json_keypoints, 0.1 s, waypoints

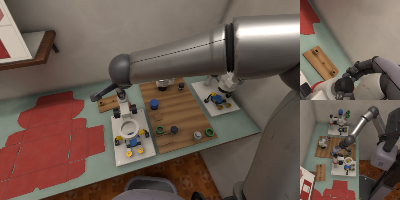R 413 139 222, -1 0 -100, 86 51 -1, 22, tips 12 22 104, 21 57 105, 4 58 105, -8 34 50. Base. Camera 124 5 589, 59 5 -81, 8 -100 0
{"arm": {"points": [414.2, 139.8, 342.5, 394.7, 128.6, 222.7, 431.2, 150.2, 222.3], "thumb": [11.7, 22.4, 104.1], "index": [20.6, 57.3, 105.3], "middle": [4.4, 57.6, 105.2], "ring": [-8.3, 33.7, 49.5]}, "base": [0.0, 0.0, 0.000]}

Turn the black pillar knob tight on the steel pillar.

{"arm": {"points": [413.6, 139.4, 343.0, 399.9, 143.8, 223.0, 427.4, 135.7, 223.0], "thumb": [14.9, 38.9, 99.2], "index": [19.2, 50.3, 103.5], "middle": [4.5, 48.9, 102.2], "ring": [-8.3, 34.2, 48.8]}, "base": [0.1, -0.2, 0.000]}
